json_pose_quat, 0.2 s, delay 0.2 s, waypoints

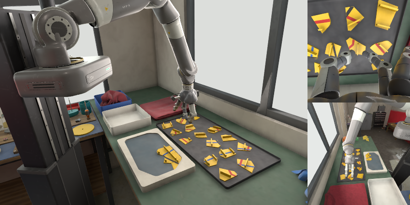R 449 425 68, 0 0 -100, -47 88 0, 19, tips 0 -22 175, 30 125 157, 0 20 178, -30 124 157. Base. Camera 470 -570 560, -20 91 -36, 98 18 -8
{"arm": {"position": [0.449, 0.425, 0.068], "rotation": [0.001, 0.242, -0.970, 0.001], "gripper": 0.019, "thumb": [0.000, -0.022, 0.175], "index": [0.030, 0.125, 0.157], "middle": [0.000, 0.020, 0.178], "ring": [-0.030, 0.124, 0.157]}, "base": [0.000, 0.000, 0.000]}

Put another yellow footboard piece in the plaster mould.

{"arm": {"position": [0.449, 0.425, 0.064], "rotation": [0.001, 0.237, -0.971, 0.000], "gripper": 0.020, "thumb": [0.000, -0.021, 0.176], "index": [0.030, 0.123, 0.158], "middle": [0.000, 0.018, 0.178]}}
